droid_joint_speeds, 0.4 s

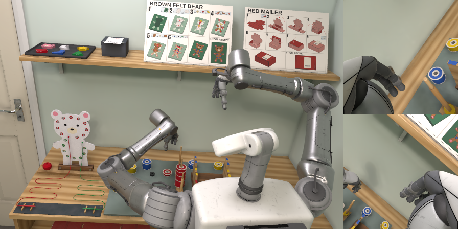R joints 116 52 -62 112 92 -100 86, 555 -37 562, 0 0 -100, 100 0 0, 104, tips 9 -10 133, 25 112 135, 7 113 135, -11 113 131. L joints 59 39 -41 95 57 -76 21, 747 130 208, 0 -1 -100, -83 55 0, 63, tips 12 -11 134, 25 -91 135, 7 -91 135, -11 -43 71. Torso joints 702. Base. Camera -537 326 1058, 88 -13 -46, -11 -99 7

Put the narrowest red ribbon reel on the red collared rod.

[0.00, 0.00, 0.00, 0.00, 0.00, 0.00, 0.00, 0.00, 0.000, 0.000, 0.000, 0.000, 0.000, 0.000, 0.000, 0.000, 0.000, 0.000, 0.000, 0.000, -0.26, -0.13, -0.12, -0.23, -0.17, 0.38, -0.24, 0.39, 0.000, 0.000, 0.000, 0.000, 0.000, 0.000, 0.000, 0.000, 0.000, 0.000, 0.000, 0.000, 0.000, 0.000, 0.000, 0.000]
